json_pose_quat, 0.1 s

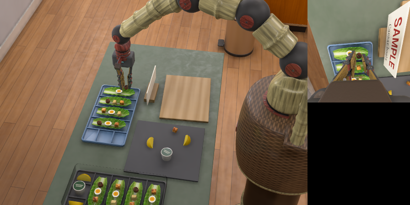R 756 -109 933, -2 0 -100, -99 -16 2, 21. Base. Camera 47 1314 2316, 27 -67 -69, -93 -37 -1
{"arm": {"position": [0.756, -0.109, 0.933], "rotation": [0.006, 0.762, -0.647, -0.007], "gripper": 0.021}, "base": [0.000, 0.000, 0.000]}

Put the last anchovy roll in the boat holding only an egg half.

{"arm": {"position": [0.754, -0.108, 0.912], "rotation": [0.003, 0.761, -0.649, -0.002]}}
